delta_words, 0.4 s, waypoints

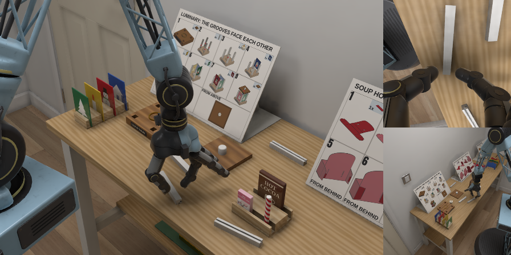R -48 821 948, -1 100 -1, 91 2 42, 27, tips 0 -27 175, 30 124 157, 0 24 178, -30 124 157. Camera 875, 0 57 82, 100 1 0

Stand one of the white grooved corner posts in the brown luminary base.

R right 3 down 6 near 5 tipaway 0 open 1t500499500i500500500m500500500r500500500
